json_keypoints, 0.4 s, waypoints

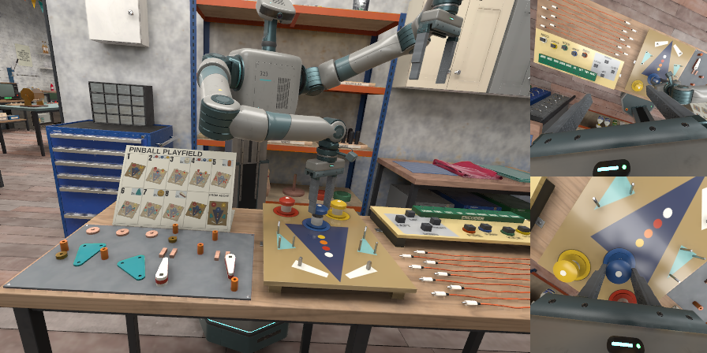R 525 -25 102, 0 0 -100, 8 -100 0, 57. L 631 232 533, 0 0 -100, 0 -100 0, 128. Base. Camera 1130 -598 452, -82 48 -30, 48 87 7
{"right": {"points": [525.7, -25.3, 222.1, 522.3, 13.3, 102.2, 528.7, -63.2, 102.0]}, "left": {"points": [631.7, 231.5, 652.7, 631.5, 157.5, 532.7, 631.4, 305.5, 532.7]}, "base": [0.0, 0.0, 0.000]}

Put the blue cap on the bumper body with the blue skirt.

{"right": {"points": [525.3, -27.1, 222.1, 522.2, 6.6, 102.2, 527.8, -60.0, 102.0]}, "left": {"points": [631.7, 231.3, 652.8, 631.4, 157.4, 532.7, 631.4, 305.4, 532.8]}, "base": [0.1, 0.1, 0.000]}
